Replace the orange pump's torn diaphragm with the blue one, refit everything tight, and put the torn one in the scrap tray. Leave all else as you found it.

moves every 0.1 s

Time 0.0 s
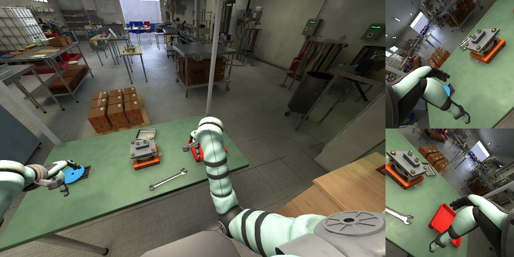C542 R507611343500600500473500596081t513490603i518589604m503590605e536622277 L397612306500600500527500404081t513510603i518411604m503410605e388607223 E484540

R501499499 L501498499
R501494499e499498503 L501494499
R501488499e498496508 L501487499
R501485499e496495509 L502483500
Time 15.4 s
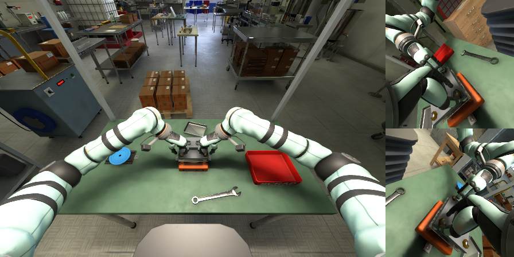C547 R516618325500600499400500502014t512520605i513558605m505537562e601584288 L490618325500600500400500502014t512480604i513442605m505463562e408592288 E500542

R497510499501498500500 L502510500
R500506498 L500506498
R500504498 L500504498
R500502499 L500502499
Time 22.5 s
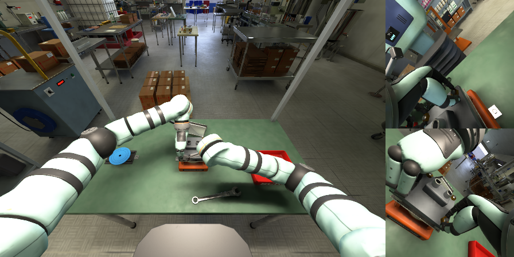C547 R516621325500600500508500600005t513527604i513552605m506536561e585598288 L490621325500600499490501600009t513477604i513447605m506463563e434576305 E500542

R500498499499465500500m500500497 L500498499501465500500t501488497i501509497m500500497
R500498499499455500500m500500497 L500498499500455500500t501484496i502513495
R499498499500450500500 L500499499499450500500m500500497
R499498499500449500500m500500497 L500498499500450500500i502514495m500500497e468522478
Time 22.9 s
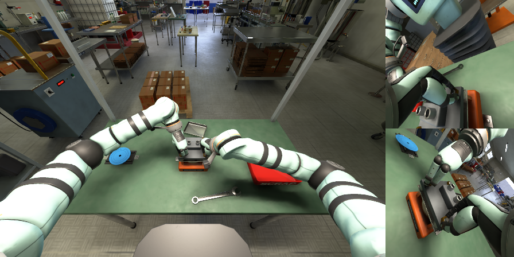C547 R516621325501600500447500585004t513527604i513551605m506536558e599590286 L490621325500600500433500574004t513473604i513448605m506463560e421584299 E500542

R500498499499449501500e516485498 L500498499500450500500t501487496
R500499499499449501500 L500499499500450499500m500500497
R499499498500449501500m500500497 L500499499500449499500
R499498498500449500500e487494513 L499499499500449500500e481512481
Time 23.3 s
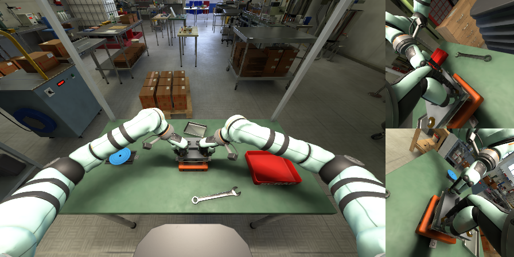C547 R516621325500600500403500523004t513527604i513551605m506536555e603584288 L491621325500600500400500504004t513473604i513449605m506463556e409591289 E500542

R500499498500449500500 L499499500500450500500m500500498
R500499498499449500500 L499499500500450500500e497511489
R499499499499449500500i503485495m500501499 L499500500501450500500
R500499499500449500500 L499500500501449500500m500499498
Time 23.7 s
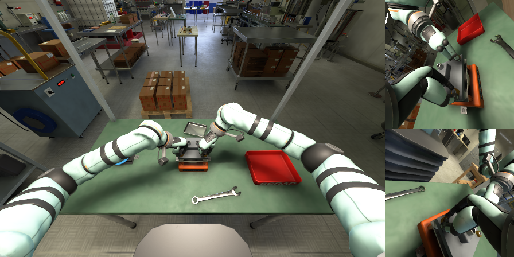C547 R516621325500600499415499447004t513527604i513551605m506537553e592581296 L491620326500600500425500433000t513468603i513451604m506463554e407595285 E500542

R500499499500449500500 L499502499500449501500t501495498i501507498e526518502
R500499499500449500500 L499502499500450501500t501494498i501508497
R500499499500453499500 L499503498500453501500
R500499499501461499500 L500503498500460501500t501492497i502509497
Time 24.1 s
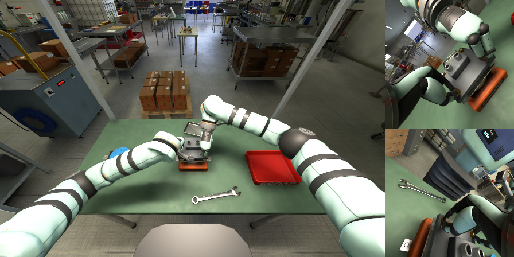C547 R516621325500600499475499403005t513527604i514551605m506537553e575574304 L490620326501600500492501400000t514468603i514452604m506462553e420603285 E500542

R500499499501477499500 L501503498500477501500
hold
R500499499500499500500 L501503498
hold
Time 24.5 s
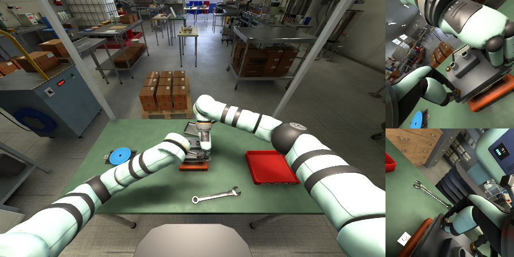C547 R516621325500600499495499400005t513527604i514551605m506537553e571572306 L490619326501600502513501401000t514468603i514452604m506462553e428607284 E500542

Rt502515495 L501499499500500500500
hold
hold
Lt501497499i500503499
L500498499500500500500t501500500i499500500m500501502
